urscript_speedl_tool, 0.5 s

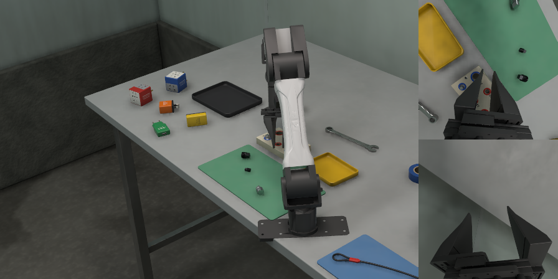R 733 849 1567, -2 100 -7, -100 -2 9, 75. L 96 915 1547, -4 92 -40, -98 5 20, 21. Camera 964, -4 50 87, 100 9 0

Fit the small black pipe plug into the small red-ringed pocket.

speedl(in_tool([0.000, 0.000, 0.000, 0.00, 0.00, 0.00]), a=5) # right
rq_move(0) # right
speedl(in_tool([0.047, 0.069, 0.025, 0.56, 0.04, -1.10]), a=5) # left
rq_move(183) # left
